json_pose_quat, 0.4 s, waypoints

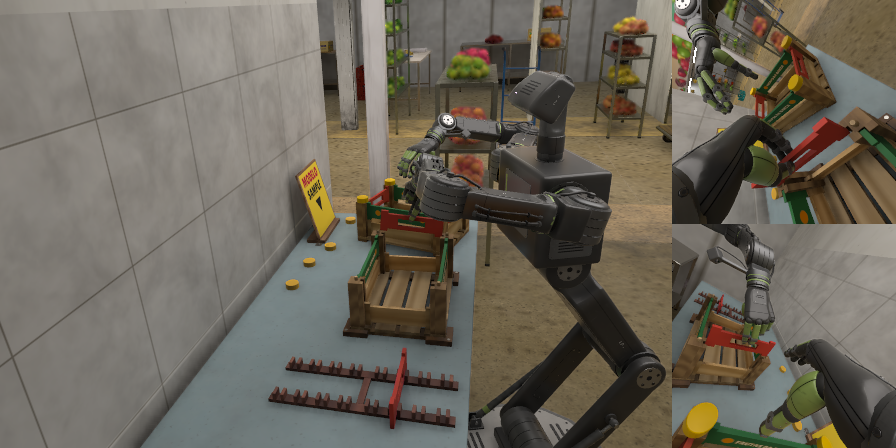R 280 -365 276, 30 28 -91, 67 62 41, 96, tips 15 -12 123, 21 106 124, 4 106 125, -13 107 122, -28 104 102. L 334 -193 212, 34 -12 -93, 31 95 -1, 4, tips 15 -36 124, 23 -55 125, 6 -55 126, -10 -42 56, -22 -41 51. Base. Camera 618 1231 804, -3 -92 -39, -100 7 -7
{"right": {"position": [0.280, -0.365, 0.276], "rotation": [0.082, 0.391, 0.896, 0.192], "gripper": 0.096, "thumb": [0.015, -0.012, 0.123], "index": [0.021, 0.106, 0.124], "middle": [0.004, 0.106, 0.125], "ring": [-0.013, 0.107, 0.122], "little": [-0.028, 0.104, 0.102]}, "left": {"position": [0.334, -0.193, 0.212], "rotation": [0.182, 0.152, 0.971, -0.034], "gripper": 0.004, "thumb": [0.015, -0.036, 0.124], "index": [0.023, -0.055, 0.125], "middle": [0.006, -0.055, 0.126], "ring": [-0.010, -0.042, 0.056], "little": [-0.022, -0.041, 0.051]}, "base": [0.000, 0.000, 0.000]}

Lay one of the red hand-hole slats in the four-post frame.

{"left": {"position": [0.332, -0.191, 0.200], "rotation": [0.173, 0.152, 0.973, -0.033], "gripper": 0.000, "thumb": [0.016, -0.052, 0.119], "index": [0.022, -0.046, 0.121], "middle": [0.005, -0.048, 0.122], "ring": [-0.010, -0.043, 0.056], "little": [-0.021, -0.041, 0.051]}}
